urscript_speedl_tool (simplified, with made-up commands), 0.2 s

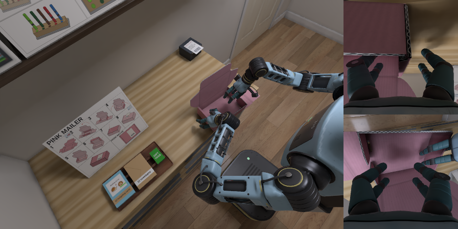R 256 855 529, -34 94 -8, -76 -33 -56, 54, tips 19 -35 131, 19 35 131, -19 35 131, -19 -35 131. L 118 928 439, -35 81 47, -80 0 -60, 83, tips 18 49 131, 19 -50 131, -19 -49 131, -19 49 131. Base. Camera 1774, -7 89 45, 100 8 0

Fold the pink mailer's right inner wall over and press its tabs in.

right: speedl(in_tool([0.068, -0.242, -0.062, -0.09, 0.12, 0.17]), a=5)
right: rq_move(131)
right: set_thumb([0.000, 0.000, 0.000])
right: set_index([0.000, 0.000, 0.000])
right: set_middle([0.000, 0.000, 0.000])
right: set_ring([0.000, 0.000, 0.000])
left: speedl(in_tool([0.001, -0.016, 0.011, 0.00, 0.57, 0.08]), a=5)
left: rq_move(66)
left: set_thumb([0.000, 0.000, 0.000])
left: set_index([0.000, 0.000, 0.000])
left: set_middle([0.000, 0.000, 0.000])
left: set_ring([0.000, 0.000, 0.000])
set_base([0.000, 0.000, 0.00])
